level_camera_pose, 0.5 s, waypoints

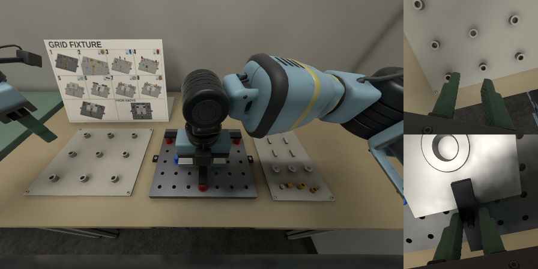R 3 328 182, 0 100 -1, 100 0 -1, 22. L -366 230 211, 0 100 0, 86 0 -50, 29. Base. Head 0 48. Camera 389, 0 74 67, 100 0 0
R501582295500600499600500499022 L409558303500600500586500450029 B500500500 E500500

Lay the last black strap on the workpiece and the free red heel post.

R501583295500600500600500499032 L409557303 E499500
